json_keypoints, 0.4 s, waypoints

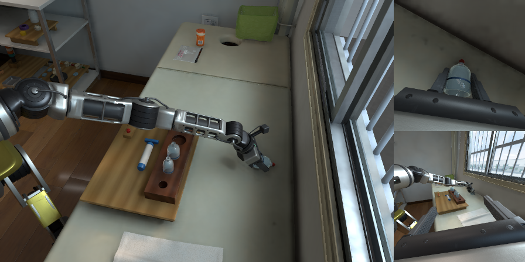R 423 -90 981, -17 98 -7, 95 18 25, 110. L 496 752 675, 42 49 -77, 76 -65 0, 48. Base. Camera 781 41 1510, -47 55 -69, 73 69 5
{"right": {"points": [443.1, -207.8, 989.0, 361.4, -101.3, 964.6, 485.2, -78.2, 996.9]}, "left": {"points": [446.3, 693.3, 766.7, 522.2, 729.7, 674.7, 470.6, 773.7, 674.5]}, "base": [0.0, 0.0, 0.000]}

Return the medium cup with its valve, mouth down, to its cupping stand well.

{"right": {"points": [443.2, -208.0, 989.1, 361.4, -101.5, 964.7, 485.2, -78.4, 997.0]}, "left": {"points": [444.8, 693.0, 774.7, 517.0, 732.4, 682.7, 473.2, 770.0, 682.5]}, "base": [0.1, 0.0, 0.000]}
